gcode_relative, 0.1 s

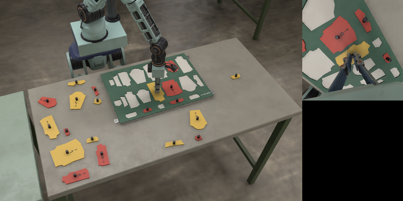R 412 224 30, 0 0 -100, 93 -36 0, 11. Base. Camera 1439 -222 1222, -61 24 -76, 35 93 2

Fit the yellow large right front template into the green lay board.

G91 G1 X0.0 Y0.0 Z0.0 A-0.2 B0.2 C0.0 S0.0
